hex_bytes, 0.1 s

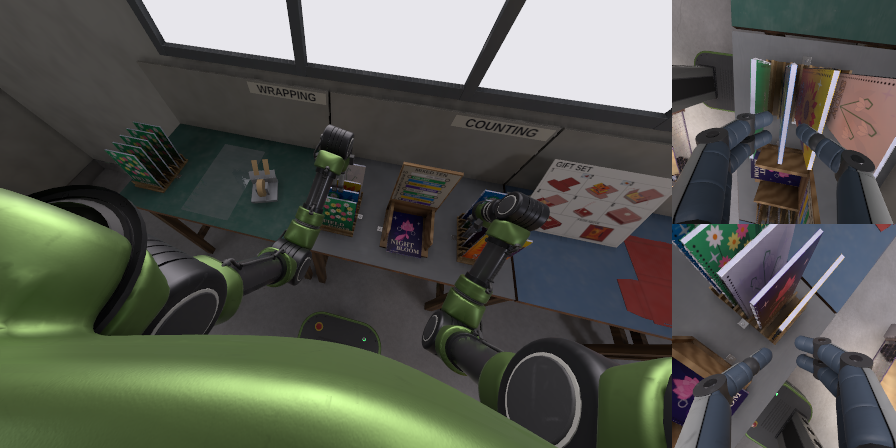R 489 665 319, 43 90 -3, 50 -27 -83, 25, tips 0 -22 145, 12 20 146, -12 21 147. L 13 656 513, -2 99 -12, 22 12 97, 25, tips 0 22 146, 12 -21 147, -12 -20 146. Base. Camera 1693, 0 88 47, 100 0 0

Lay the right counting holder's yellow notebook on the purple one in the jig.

8E68467FA7FA6F49AACD68008008008008008008008008007FC7FF7FF800800800CCF800800800800800800800800800800800800
